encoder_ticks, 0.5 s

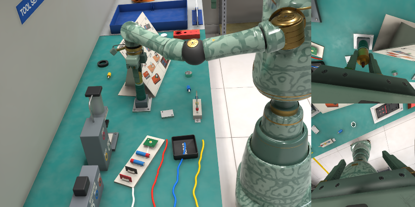R joints 120 35 -80 119 -104 124 -135, 328 -117 363, 0 0 -100, 0 -100 0, 110. L joints 84 18 -70 49 -149 118 170, 616 197 149, 0 0 -100, 1 -100 0, 30. Torso joints 389. Base. Camera 157 1402 930, 25 -77 -58, -97 -24 -10
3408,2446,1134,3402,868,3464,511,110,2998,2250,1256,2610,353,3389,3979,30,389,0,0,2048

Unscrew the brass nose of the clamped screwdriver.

3408,2446,1134,3402,868,3464,511,110,3011,2256,1220,2613,396,3367,3769,47,389,0,0,2048
